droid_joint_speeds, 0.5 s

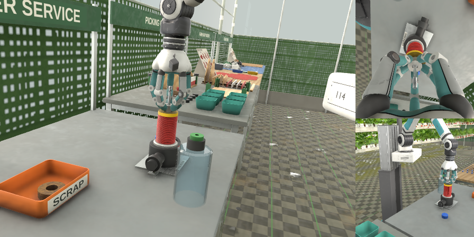R joints 38 32 106 0 42 20, 470 -318 177, 0 0 -100, 54 -84 0, 26, tips 0 -20 146, 20 -6 146, 13 18 146, -12 16 146, -19 -7 146. Torso joints 716. Base. Camera 545 454 353, -13 -96 -27, -99 11 9

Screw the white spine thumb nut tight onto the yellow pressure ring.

[0.01, 0.00, 0.00, 0.03, 0.01, 1.95, 0.93, 0.000, 0.000, 0.000, 0.000, 0.000, 0.000, 0.000, 0.000, 0.000, 0.000, 0.000, 0.000, 0.000, 0.000, 0.000, 0.000, 0.000, 0.000, 0.000]
